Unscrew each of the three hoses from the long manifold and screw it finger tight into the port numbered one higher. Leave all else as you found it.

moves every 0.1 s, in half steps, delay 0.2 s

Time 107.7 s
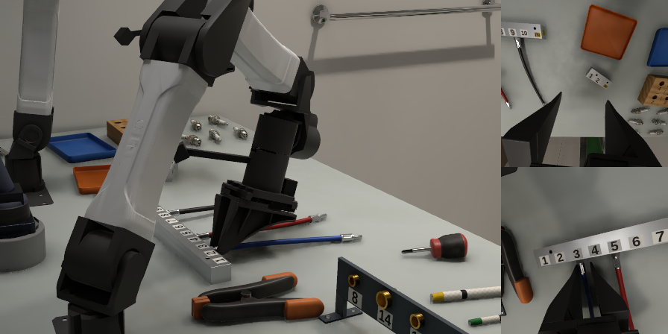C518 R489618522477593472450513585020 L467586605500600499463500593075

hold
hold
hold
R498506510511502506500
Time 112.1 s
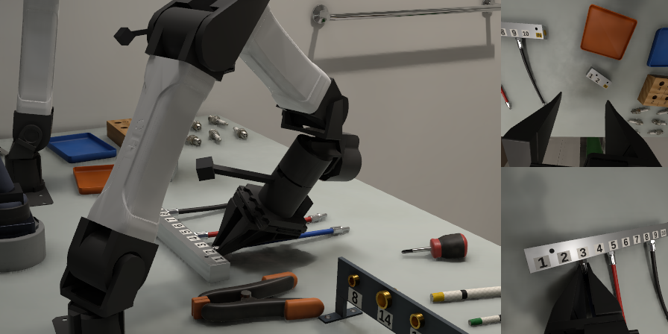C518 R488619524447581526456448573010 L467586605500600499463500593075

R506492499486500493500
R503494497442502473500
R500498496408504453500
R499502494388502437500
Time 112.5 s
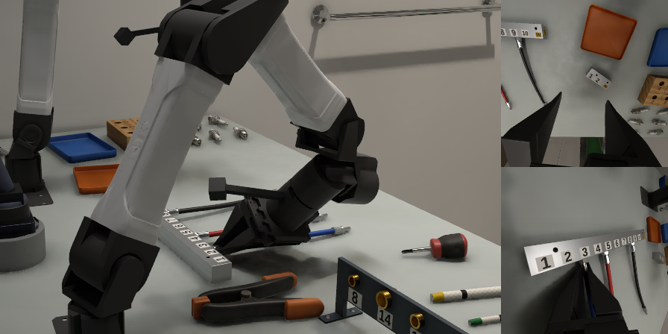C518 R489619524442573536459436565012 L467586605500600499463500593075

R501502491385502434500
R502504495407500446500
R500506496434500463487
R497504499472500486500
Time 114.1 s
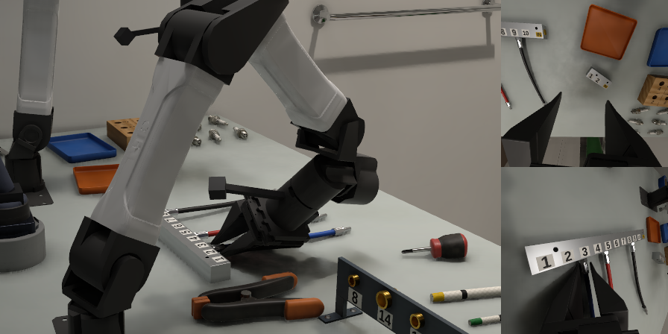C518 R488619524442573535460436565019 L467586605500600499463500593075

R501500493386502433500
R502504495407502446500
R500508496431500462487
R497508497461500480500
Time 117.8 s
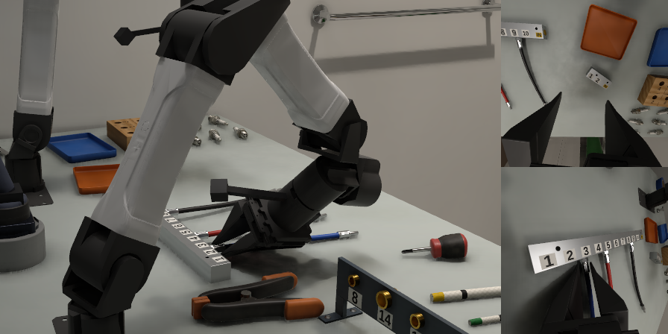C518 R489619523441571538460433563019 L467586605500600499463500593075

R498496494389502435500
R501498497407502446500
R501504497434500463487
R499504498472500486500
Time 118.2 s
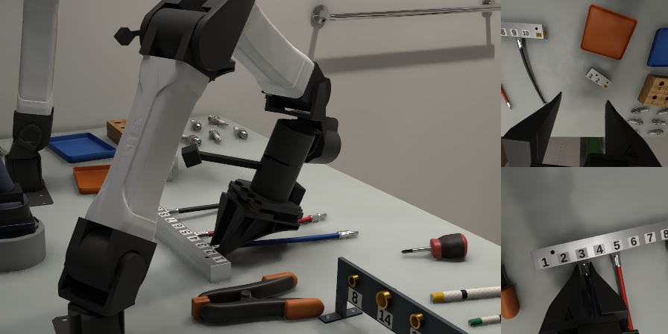C518 R489618523467594490449491586019 L467586605500600499463500593075

R499502503511500506500
R498504505552500530500
R500506504589500549500
R500508504613500560500
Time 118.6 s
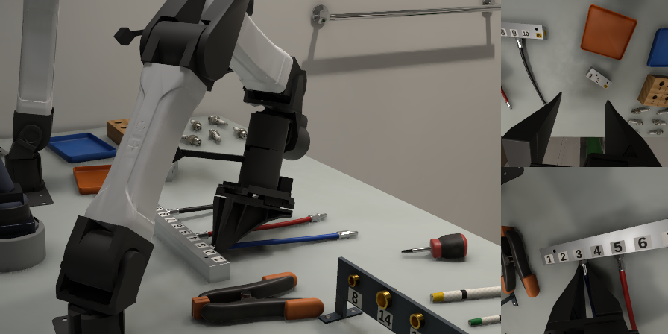C518 R489618522480593468449518584010 L467586605500600499463500593075

R501508502617498560500
R500508500599496547500
R501506497567496530510
R506498498525498509509
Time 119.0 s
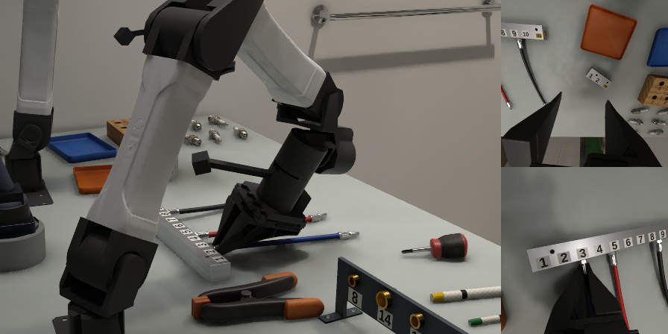C518 R489619523449584520455454577010 L467586605500600499463500593075

R504492500486500493500
R499496498442502473500
R499498498410502452500
R499500498390500436500
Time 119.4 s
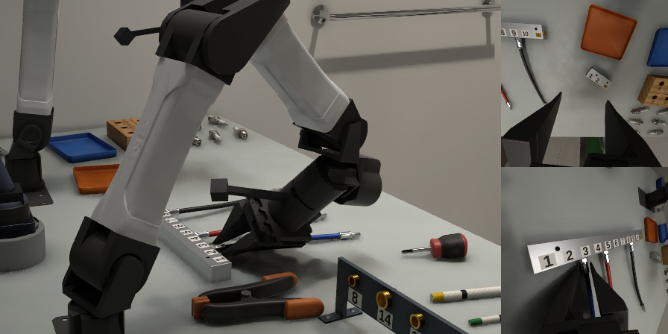C518 R489619523441571538460433563019 L467586605500600499463500593075

R499498494386500433500
R500500496405502445500
R500504496434500463487
R498502496475500487500
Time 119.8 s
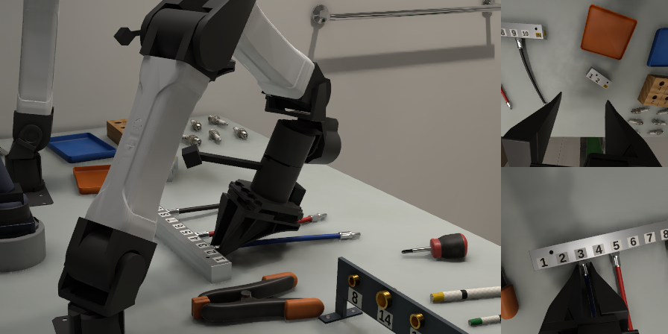C518 R489618523467594490449491586019 L467586605500600499463500593075

R498500501512498508500
R498502505554500529500
R498502505590500548500
R498504505613500560500
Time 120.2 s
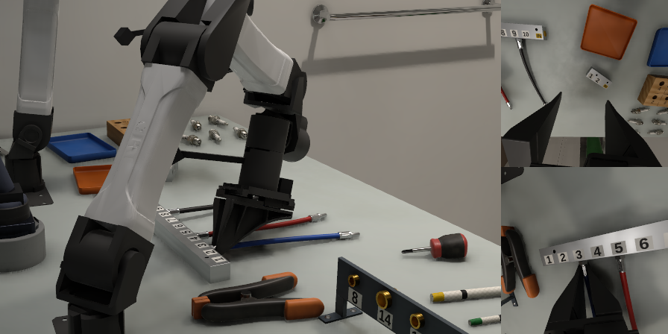C518 R489619522480592467449519584010 L467586605500600499463500593075

R499504503616498561500
R499506498598498549500
R500504496570496531510
R505496496525498509509
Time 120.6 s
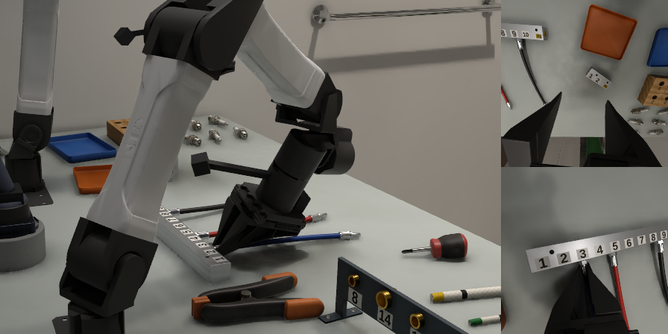C518 R489619523450584519454455577010 L467586605500600499463500593075

R504490500483500492500
R501494497442502473500
R499496498410502452500
R498498496391500438500
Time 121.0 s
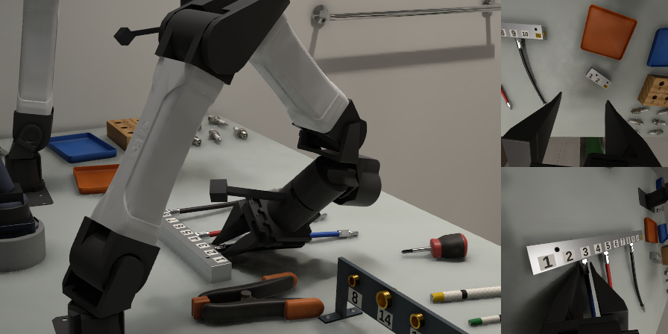C518 R489619523441571538460433563019 L467586605500600499463500593075

R500496496387500435500
R503500497407502446500
R501504497431500462487
R497504497460500478500
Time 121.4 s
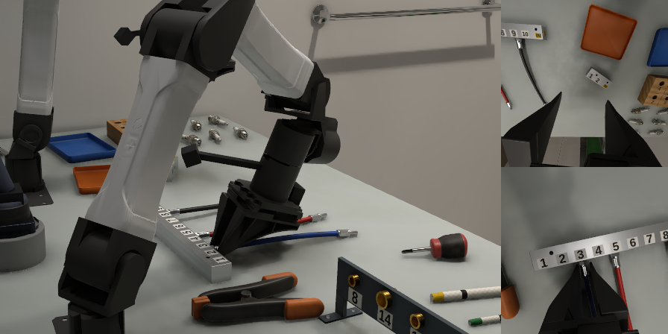C518 R489618523467594490449492586019 L467586605500600499463500593075

hold
R497504503
hold
hold
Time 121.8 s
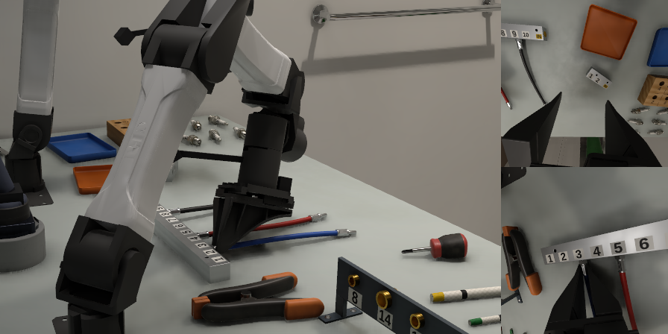C518 R489618522484591462450526583010 L467586605500600499463500593075

R496506506509502507500
R496506506529502516500
R492506508563502534500
R492504508594500551500
R493506505614498562500
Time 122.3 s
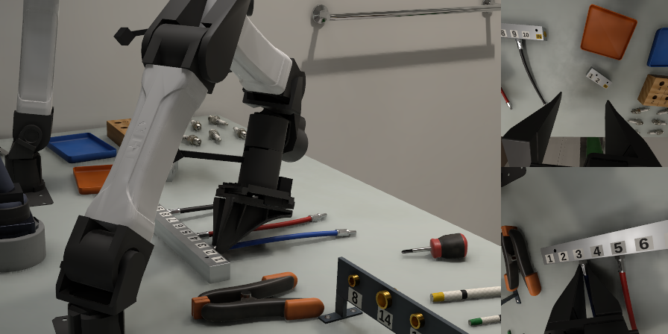C518 R489618522481592466449521584010 L467586605500600499463500593075

R494506502616496563500
R496508500598496551500
R497506497571496533510
R502500499526496510509
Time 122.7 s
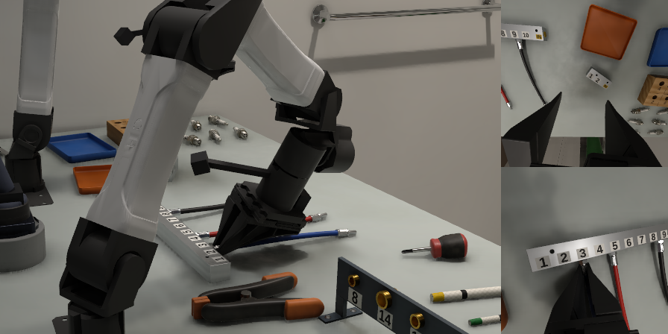C518 R489619523451585519454456577010 L467586605500600499463500593075

R503492501486498493500
R499496498442500473500
R498498496410502452500
R499498498391500438500
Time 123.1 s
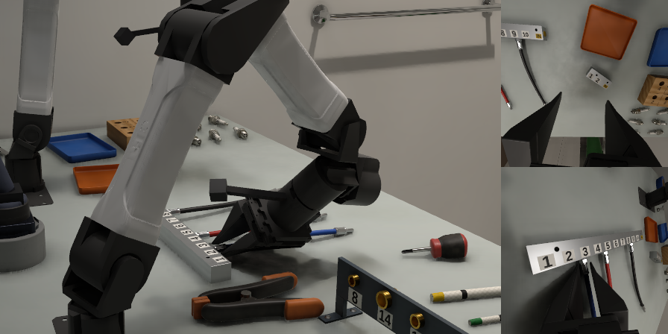C518 R489619524441571538460433563019 L467586605500600499463500593075

R502496495387502435500
R506500498405502447500
R504506498434500463487
R499506498474498485500
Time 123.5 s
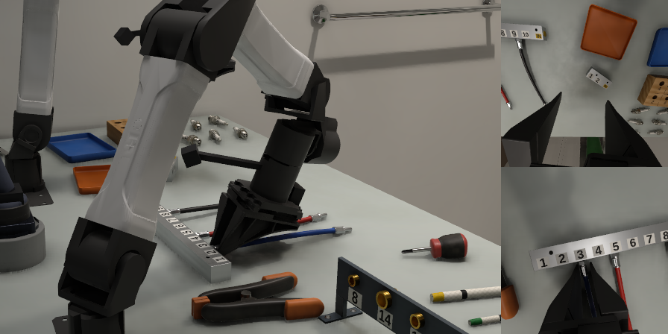C518 R489618523467594490449492586019 L467586605500600499463500593075

R498502501511498506500
R496502506554500529500
R495504504590500548500
R494506502616500561500
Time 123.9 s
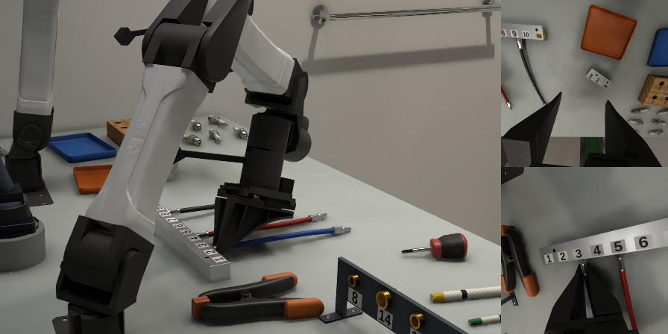C518 R489618522480592467449519584010 L467586605500600499463500593075

R494506501616498561500
R497508497595496548500
R498506494566496532510
R503498497524498511509
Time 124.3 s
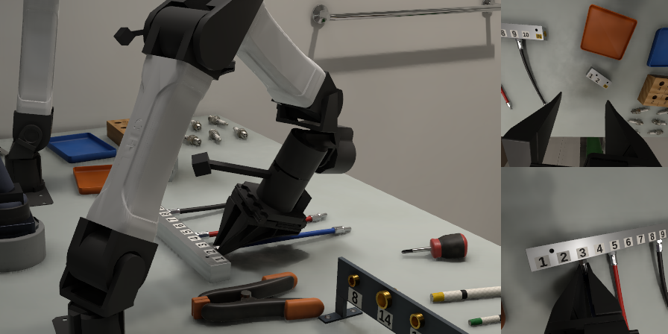C518 R489619523450584520454454576010 L467586605500600499463500593075

R504490498484500494500
R500494496442502473500
R500496496410502452500
R501498497390500436500
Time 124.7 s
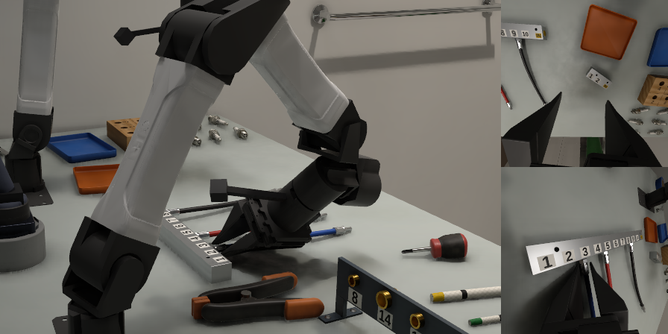C518 R489619524441571538460433563019 L467586605500600499463500593075

R503496497386500433500
R504500498407500446500
R502506499434500463487
R497506499475500487500
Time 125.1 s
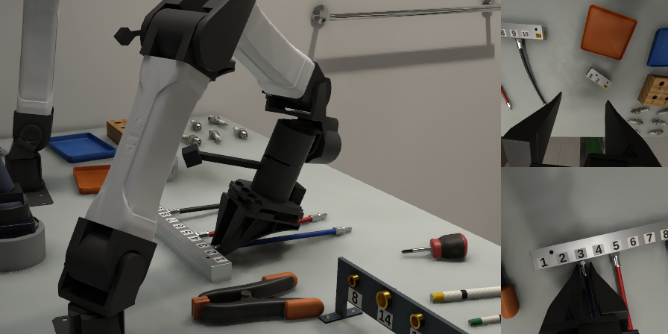C518 R489618523467594490449492586019 L467586605500600499463500593075

R499502503512500508500
R496504506555500531500
R495504504590502548500
R495504504613500560500
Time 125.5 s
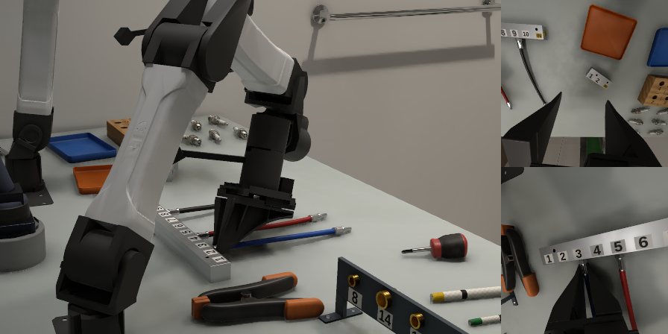C518 R489618522480592467449519584010 L467586605500600499463500593075

R496504502616498561500
R497506499598496549500
R498504496567496530510
R503496497524498509509
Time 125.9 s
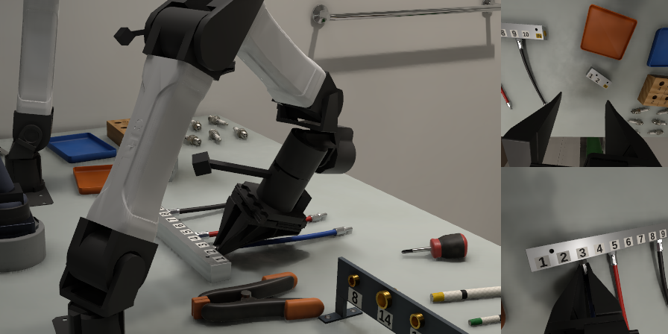C518 R489619523450584520454455577010 L467586605500600499463500593075

R504490498484500494500
R502494495442502473500
R502498495410502452500
R502498499393502437500
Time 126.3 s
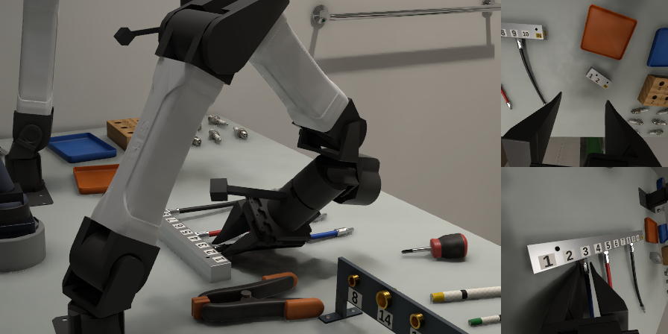C518 R489618523441571538460433563019 L467586605500600499463500593075

R504496500389502435500
R503500503407502446500
R503506501434500463487
R497504499474500485500
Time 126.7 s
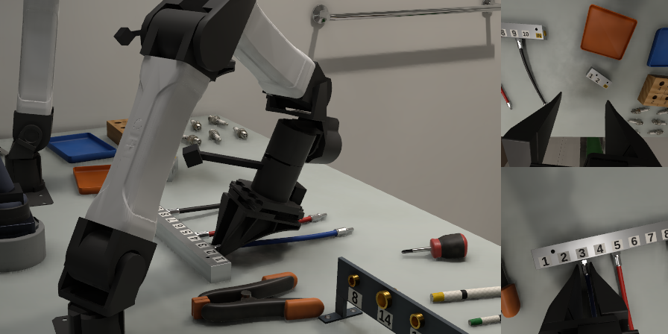C518 R489618523467594490449491586019 L467586605500600499463500593075

R497502503512500508500
R493502505555500531500
R493502503590500548500
R492504501613500560500
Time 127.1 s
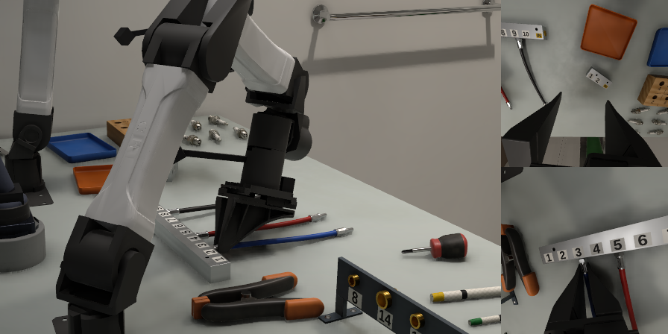C518 R490618522480592467450519584010 L467586605500600499463500593075

R493504499616498561500
R492506497594496551500
R493506494564496533510
R500498496523498512509
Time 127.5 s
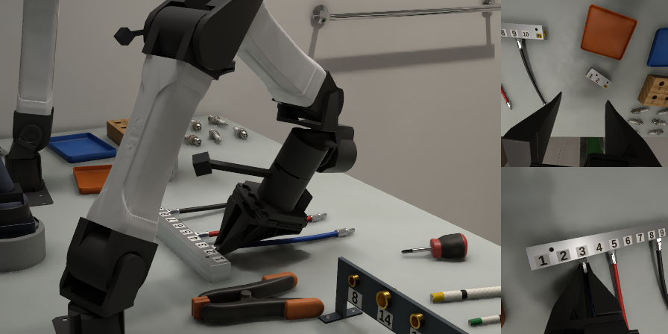C518 R489619524451584521454454576010 L467586605500600499463500593075

R504490498484500494500
R502492499442502473500
R499496498410502452500
R500496500391500438500
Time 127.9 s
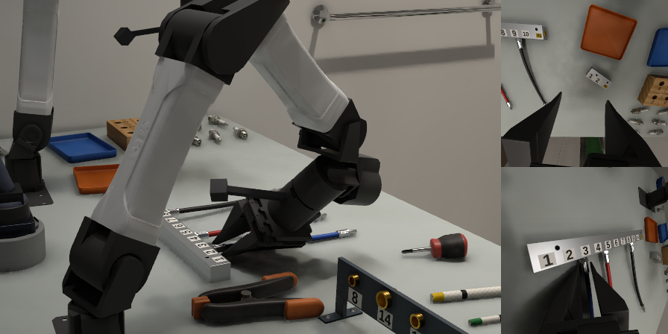C518 R489619524441571538460433563020 L467586605500600499463500593075

R502494499389502435500
R504498500407502446500
R501506497431500462487
R497506497458500479500
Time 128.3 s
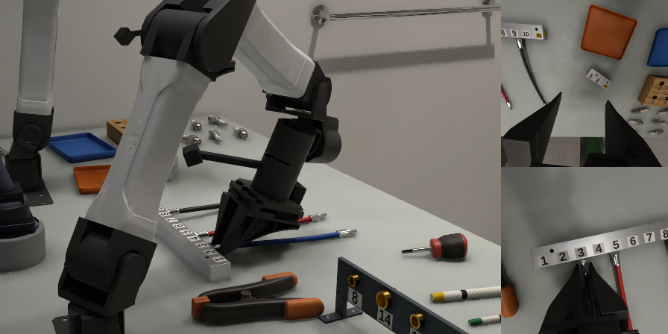C518 R489618523467594490449491586019 L467586605500600499463500593075

hold
R496508502
hold
hold
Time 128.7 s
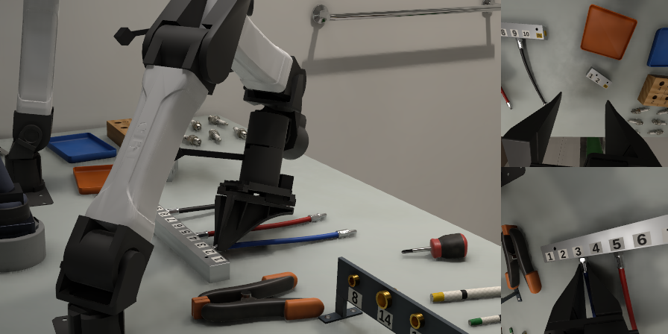C518 R490618523484591462450525583010 L467586605500600499463500593075

R496506502509502507500
R497502503527502517500
R494504502561502535500
R494504502592502552500
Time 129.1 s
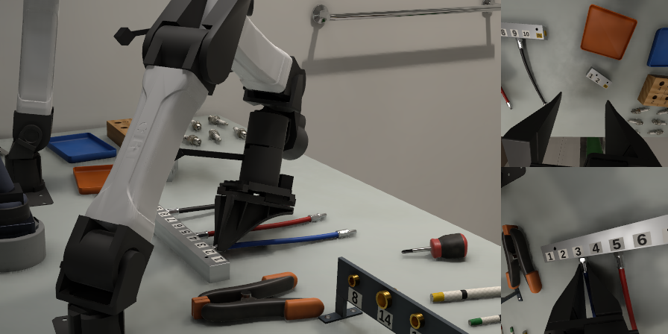C518 R490618523483591463450524583010 L467586605500600499463500593075

R496506500614500562500
R495506498616498561500
R495506493595496548500
R496506491566496532510
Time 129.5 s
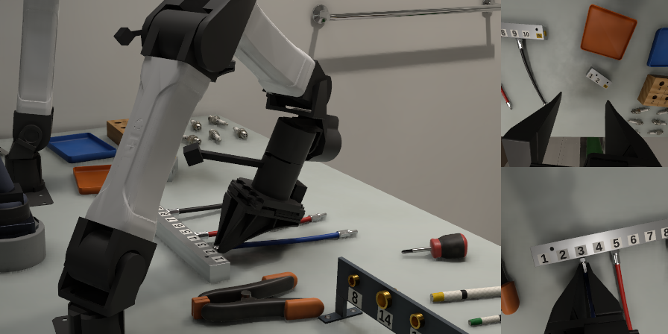C518 R490618523459591505451473583010 L467586605500600499463500593075

R499500494524496509509
R498494496484500494500
R497496497443502474500
R497498497409502454500
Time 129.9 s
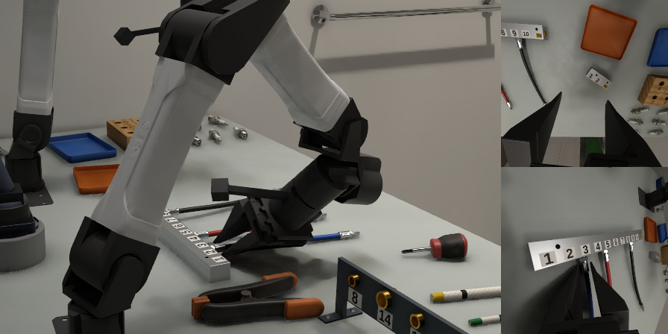C518 R490618524441570540459431560020 L467586605500600499463500593075

R499498498391500438500
R502496499389502435500
R504500498407502446500
R501506497434500463487
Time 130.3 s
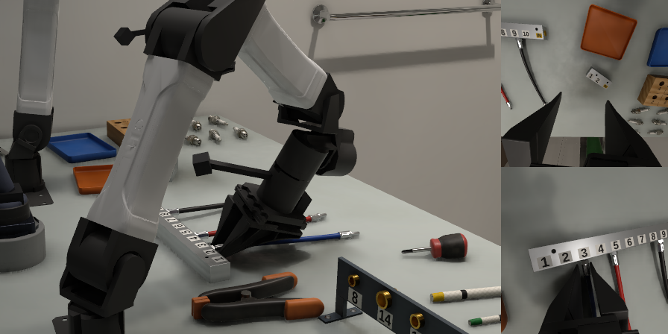C518 R489619523458591504450473583019 L467586605500600499463500593075

R497504499472498486500
R497502503511500506500
R496504506552500530500
R498504505590500548500
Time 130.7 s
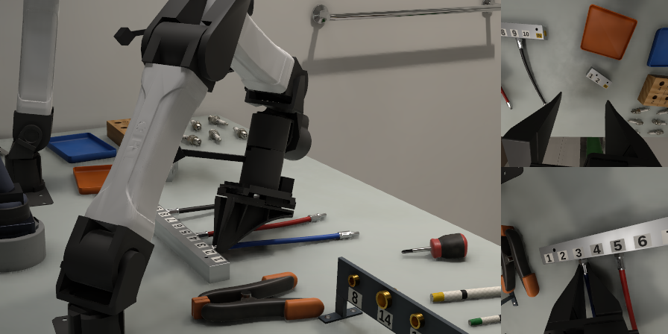C518 R489618522481592466450520584010 L467586605500600499463500593075

R498506505614500562500
R497506503618498562500
R498506501598496549500
R498504496570496531510
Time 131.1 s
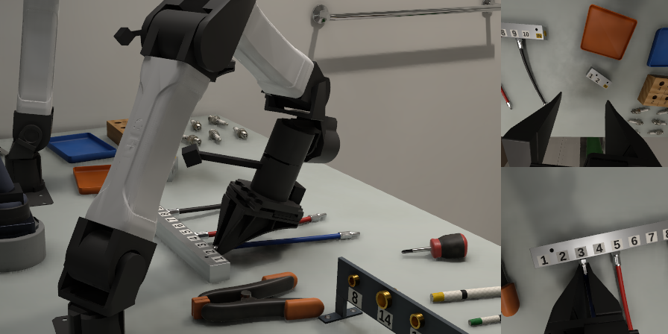C518 R489619523459591504451474583010 L467586605500600499463500593075

R506496498525498509509
R506490499485500491500
R501494497442502473500
R499498498410502452500
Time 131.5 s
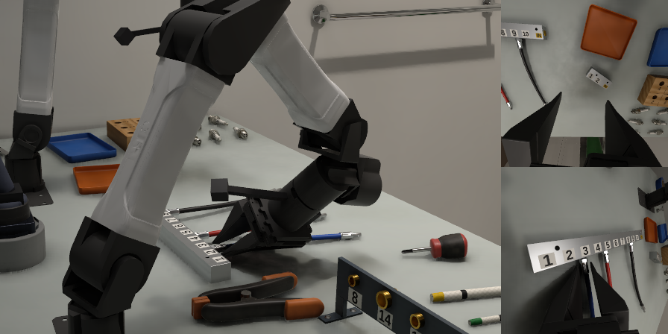C518 R489618524441570540460431560019 L467586605500600499463500593075

R500498500391502438500
R502496499389500435500
R502500499407502446500
R501506497434500463487
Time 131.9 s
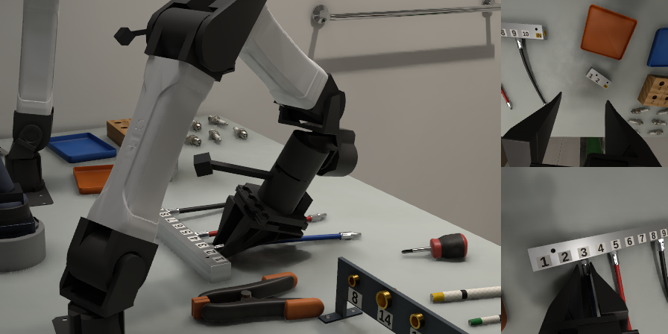C518 R489619523458591505451473583019 L467586605500600499463500593075

R497504497472500486500
R496502502512500508500
R495502504554500529500
R495504504590500548500
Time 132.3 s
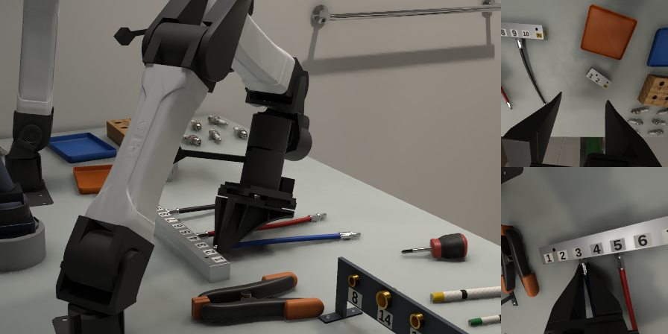C518 R490618522481592466450520584010 L467586605500600499463500593075

R495504504610500559500
R497504503614498562500
R498506501595496548500
R498504496568496532510
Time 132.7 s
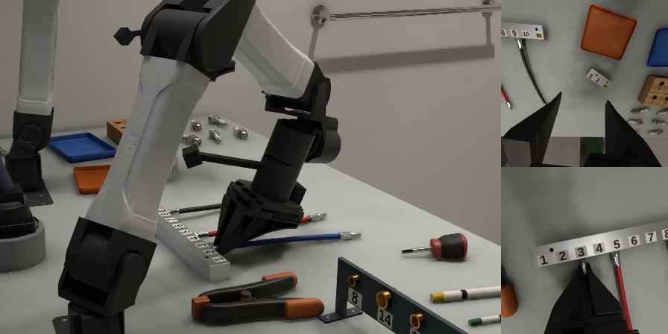C518 R489619523459591505450473582010 L467586605500600499463500593075

R503496497524498511509
R502490499486500493500
R499492498442504473500
R499496498410504452500
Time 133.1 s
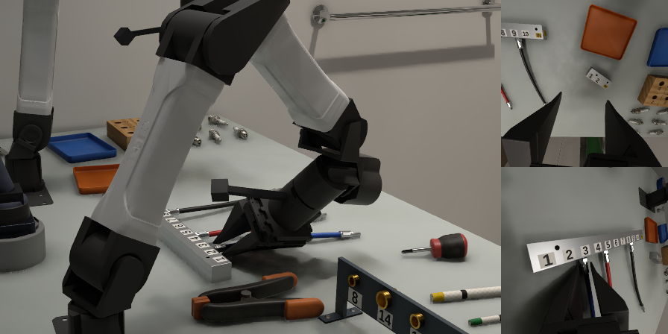C518 R489619524441570540459431560019 L467586605500600499463500593075

R499496498391502438500
R501494497389502435500
R502500499407502446500
R499506498432500464487
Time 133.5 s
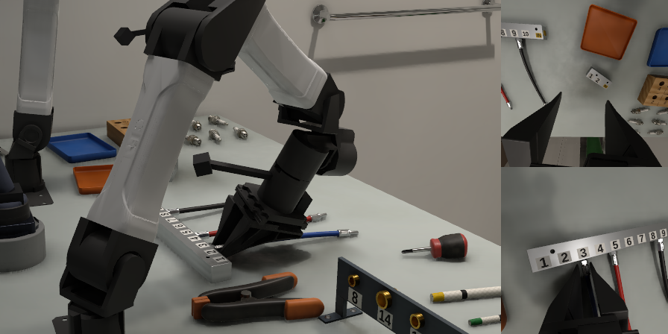C518 R489619523458591505451473583019 L467586605500600499463500593075

R497506499472498486500
R495502504512500508500
R493504505555500531500
R493504505589502549500
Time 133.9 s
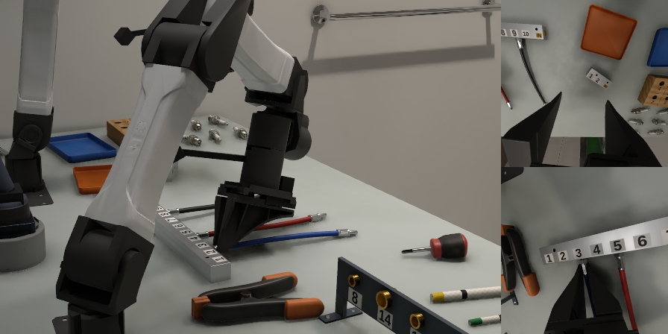C518 R490618522481592466450521584010 L467586605500600499463500593075

R493506505613500560500
R495506504616498561500
R496506502596498550500
R497506499567498534510
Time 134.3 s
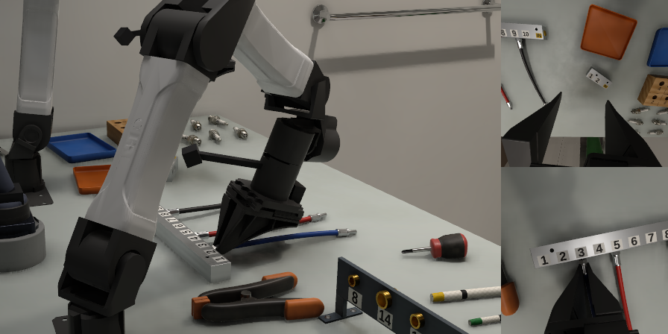C518 R489619523460591505450474582010 L467586605500600499463500593075

R504498498524498511509
R504492500486500493500
R502494499442502473500
R499498498410502452500
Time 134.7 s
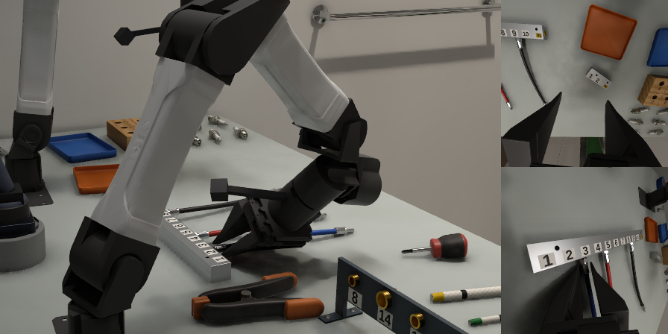C518 R489619524441570540460431561019 L467586605500600499463500593075

R499496498391502438500
R501496497389502435500
R504500498407502446500
R501506497431500462487
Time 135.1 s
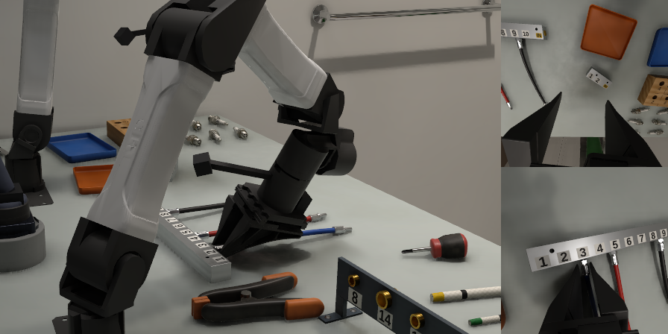C518 R489619523458591504451473583019 L467586605500600499463500593075

R498506496458500479500
R498504501481500491500
hold
hold
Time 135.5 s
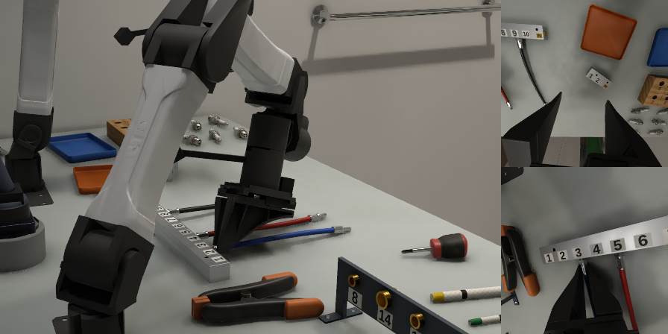C518 R489618522482591463450524584010 L467586605500600499463500593075

hold
R500504504511502506500
R498504505529502516500
R495504504564502533500
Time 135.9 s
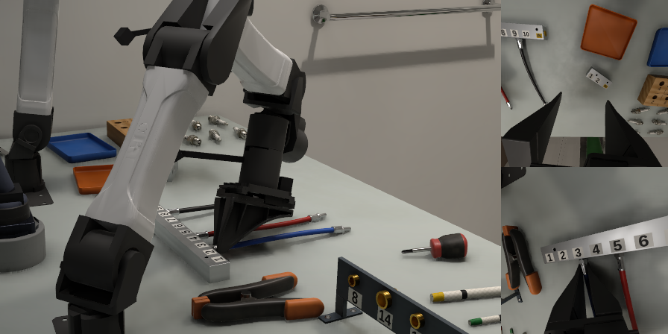C518 R489618522483591462450525583010 L467586605500600499463500593075

R495504504595502548500
R494506502614500562500
R494508501616496561500
R495508498596496550500
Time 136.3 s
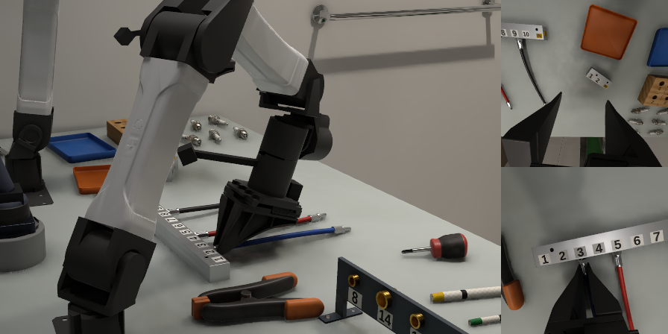C518 R489619523464593497449483585010 L467586605500600499463500593075

R496508495568496532510
R503500497524498509509
R504492500484500494500
R502496499442502473500
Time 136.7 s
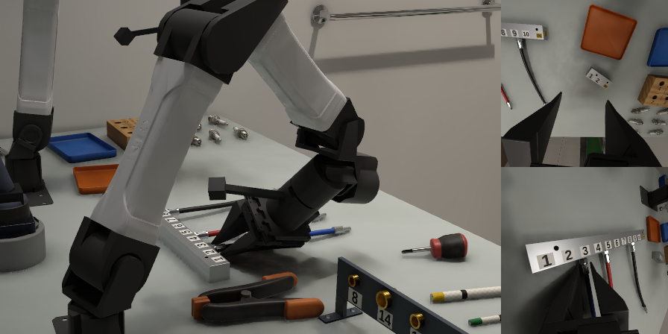C518 R489619524441570540460431561020 L467586605500600499463500593075

R501498497410502452500
R499498498391500438500
R502498495387500435500
R504500498405502447500
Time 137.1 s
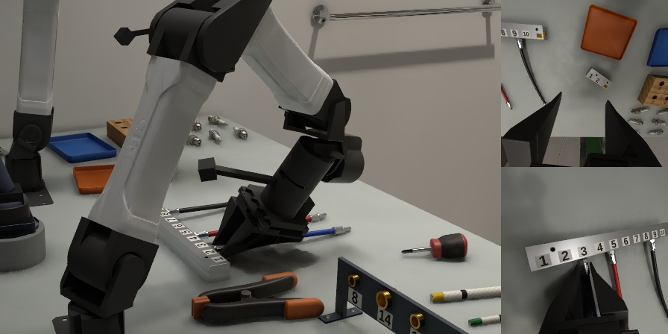C518 R489619523454588512452463580019 L467586605500600499463500593075

R504506498434502463487
R500504500474500485500
R497502503513500505500
R496502506554500529500
